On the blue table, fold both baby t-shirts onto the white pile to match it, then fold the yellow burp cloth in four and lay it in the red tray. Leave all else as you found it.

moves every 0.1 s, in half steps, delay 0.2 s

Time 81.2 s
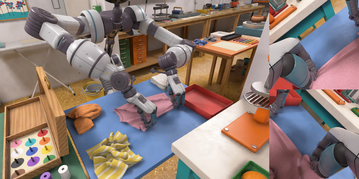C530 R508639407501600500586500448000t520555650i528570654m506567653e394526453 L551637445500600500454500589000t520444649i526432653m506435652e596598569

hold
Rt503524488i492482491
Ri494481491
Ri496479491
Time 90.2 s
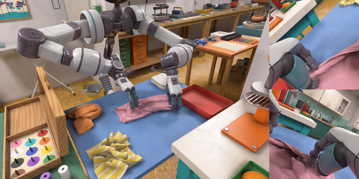C530 R493634438526588461525455414000t521560649i534563653m505568654e373547456 L547637443500600500476500597012t522455650i530424653m506419653e597597569

L498504503i500514495
L499506502t503481492i500516494m501505499
L499506502t503480492i500518494m501506499
R500502500
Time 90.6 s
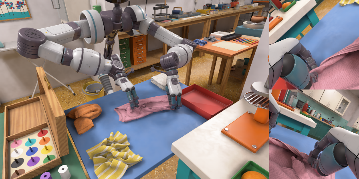C530 R493634438526588461525455414000t521560649i534563653m505568654e373547456 L547638443500600500476500597000t522447648i530427652m506427651e597597570

L498508503t503479491i499519493m500506498
Lt503478490i498520492m500507497
L499508504t503477490
Li500521492
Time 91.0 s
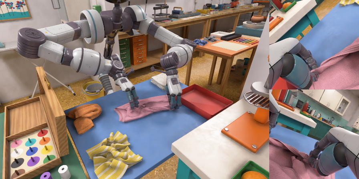C530 R493634438526588461525455414000t521560649i534563653m505568654e373547456 L547638444500600499476501597000t523446649i531427653m506429652e597597570

L502508504
Li500522492m500507498
Lt503476489
Lm500507498
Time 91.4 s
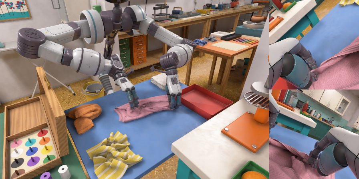C530 R493634438526588461525455414000t521560649i534563653m505568654e373547456 L547637444500600499476501597000t523446650i531428654m506430652e597597571

Lt504475488i499522491m501508497
hold
Lt504474488i499523491
hold
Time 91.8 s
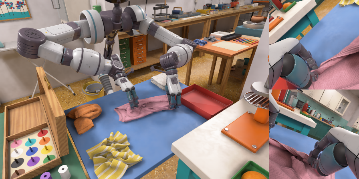C530 R493634438526588461525455414000t521560649i534563653m505568654e373547456 L547637444500600499476501597000t522447650i530428654m506431652e597597571

hold
Lm500508496
Lt503473487
hold
L500500500500500500500
L500496500498498499500
L500490503498498496500
